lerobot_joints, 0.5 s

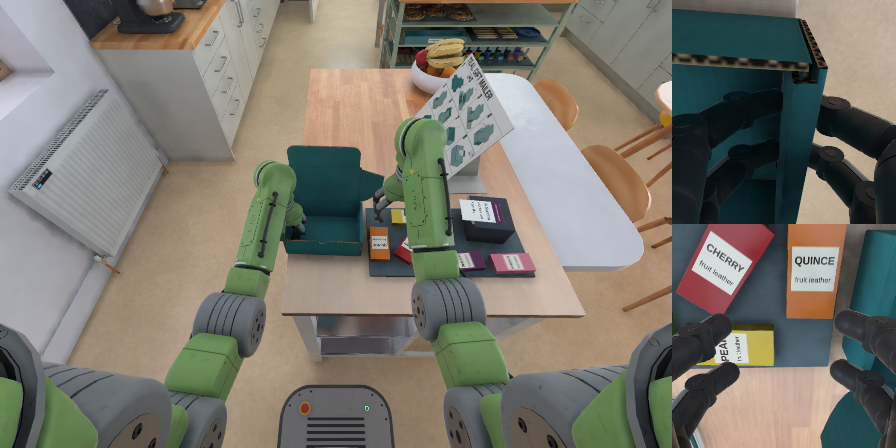R joints -5 4 59 57 114 155 29, 559 -164 133, 7 1 -100, 0 100 1, 63, tips 18 -39 146, 18 40 147, -18 40 146, -18 -40 146. L joints -8 0 54 49 40 -120 -42, 570 132 28, 10 1 -99, 0 100 1, 4, tips 19 14 145, 18 -7 143, -18 -8 143, -18 12 144. Torso joints 795. Base. Head 0 55. Camera 108 -7 731, 57 0 -82, 0 -100 0
{"right_j1.pos": -4.7, "right_j2.pos": 3.5, "right_j3.pos": 59.2, "right_j4.pos": 56.7, "right_j5.pos": 113.7, "right_j6.pos": 154.9, "right_j7.pos": 28.5, "right_grip.pos": 50, "right_thumb_x.pos": 18.2, "right_thumb_y.pos": -39.3, "right_thumb_z.pos": 146.1, "right_index_x.pos": 18.4, "right_index_y.pos": 39.6, "right_index_z.pos": 146.5, "right_middle_x.pos": -18.4, "right_middle_y.pos": 39.6, "right_middle_z.pos": 146.3, "right_ring_x.pos": -18.4, "right_ring_y.pos": -39.7, "right_ring_z.pos": 146.3, "left_j1.pos": -7.7, "left_j2.pos": 0.3, "left_j3.pos": 54.2, "left_j4.pos": 48.6, "left_j5.pos": 39.9, "left_j6.pos": -119.7, "left_j7.pos": -41.9, "left_grip.pos": 3, "left_thumb_x.pos": 18.7, "left_thumb_y.pos": 13.6, "left_thumb_z.pos": 144.6, "left_index_x.pos": 18.4, "left_index_y.pos": -6.8, "left_index_z.pos": 143.1, "left_middle_x.pos": -18.4, "left_middle_y.pos": -8.1, "left_middle_z.pos": 143.5, "left_ring_x.pos": -18.4, "left_ring_y.pos": 11.8, "left_ring_z.pos": 144.3, "t1.pos": 795.5, "forward.pos": 0.0, "left.pos": 0.0, "turn_left.pos": 0.0, "pan.pos": -0.1, "tilt.pos": 55.0}

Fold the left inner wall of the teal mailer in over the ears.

{"right_j1.pos": -4.3, "right_j2.pos": 3.5, "right_j3.pos": 59.0, "right_j4.pos": 56.8, "right_j5.pos": 114.0, "right_j6.pos": 154.8, "right_j7.pos": 28.4, "right_grip.pos": 50, "right_thumb_x.pos": 18.2, "right_thumb_y.pos": -39.5, "right_thumb_z.pos": 146.1, "right_index_x.pos": 18.4, "right_index_y.pos": 39.9, "right_index_z.pos": 146.6, "right_middle_x.pos": -18.4, "right_middle_y.pos": 40.2, "right_middle_z.pos": 146.4, "right_ring_x.pos": -18.4, "right_ring_y.pos": -40.0, "right_ring_z.pos": 146.3, "left_j1.pos": -8.0, "left_j2.pos": 0.5, "left_j3.pos": 54.1, "left_j4.pos": 48.5, "left_j5.pos": 39.7, "left_j6.pos": -119.8, "left_j7.pos": -41.5, "left_grip.pos": 0, "left_thumb_x.pos": 18.7, "left_thumb_y.pos": 5.0, "left_thumb_z.pos": 140.7, "left_index_x.pos": 18.4, "left_index_y.pos": 6.7, "left_index_z.pos": 136.4, "left_middle_x.pos": -18.4, "left_middle_y.pos": 7.8, "left_middle_z.pos": 134.8, "left_ring_x.pos": -18.4, "left_ring_y.pos": -6.2, "left_ring_z.pos": 135.3, "t1.pos": 795.5, "forward.pos": 0.1, "left.pos": -1.9, "turn_left.pos": 0.2, "pan.pos": 0.1, "tilt.pos": 54.9}
